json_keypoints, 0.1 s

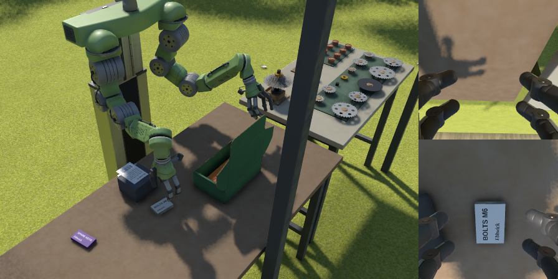R 496 -311 870, 0 1 -100, 99 -15 0, 80, tips 18 -50 147, 18 47 147, -18 47 147, -18 -47 147. L 537 304 924, 56 1 -83, -1 100 0, 65, tips 18 40 146, 18 -40 147, -18 -40 146, -18 41 147. Base. Camera 1311 -1050 2002, -49 60 -63, 77 64 1
{"right": {"points": [496.2, -312.1, 989.5, 446.5, -303.1, 869.6, 545.8, -318.2, 869.4], "thumb": [18.5, -49.7, 146.9], "index": [18.4, 46.8, 146.6], "middle": [-18.4, 46.7, 146.5], "ring": [-18.4, -46.9, 146.6]}, "left": {"points": [470.2, 303.5, 1023.7, 536.8, 346.6, 924.2, 537.6, 261.8, 924.1], "thumb": [18.1, 40.4, 146.3], "index": [18.4, -40.5, 146.5], "middle": [-18.4, -40.5, 146.5], "ring": [-18.4, 40.6, 146.6]}, "base": [0.0, 0.0, 0.000]}

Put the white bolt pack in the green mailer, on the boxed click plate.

{"right": {"points": [492.9, -330.8, 950.8, 444.0, -323.3, 830.8, 542.2, -338.3, 830.9], "thumb": [18.5, -50.7, 146.9], "index": [18.4, 46.5, 146.7], "middle": [-18.4, 44.8, 146.5], "ring": [-18.4, -46.6, 146.6]}, "left": {"points": [470.7, 303.6, 1023.6, 537.3, 346.8, 924.1, 538.1, 261.8, 924.0], "thumb": [18.1, 40.6, 146.3], "index": [18.4, -40.8, 146.6], "middle": [-18.4, -40.8, 146.5], "ring": [-18.4, 40.2, 146.7]}, "base": [-0.1, 0.0, 0.000]}
